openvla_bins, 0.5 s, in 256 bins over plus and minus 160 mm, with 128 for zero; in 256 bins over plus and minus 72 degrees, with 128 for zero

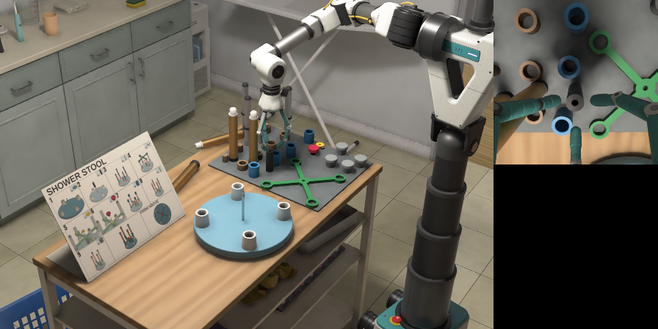R 82 -71 2468, -1 85 53, 38 49 -78, 45, tips 0 -29 199, 25 14 199, -25 15 200. Base. Camera 1383, 0 -84 -54

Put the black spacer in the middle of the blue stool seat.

128 136 134 128 128 128 66 128 128 128 128 128 128 128 128 128 128 128 128
